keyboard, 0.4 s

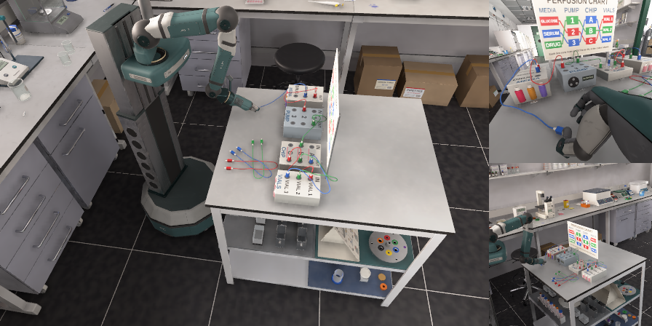R -2 1139 1346, 52 69 50, 69 0 -72, 14, tips 17 27 106, 17 67 108, 6 43 75. Base. Camera 1173, -4 76 65, 100 5 0

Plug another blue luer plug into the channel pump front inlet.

> d3 f5 w3 q1 x1 index 0 -1 0
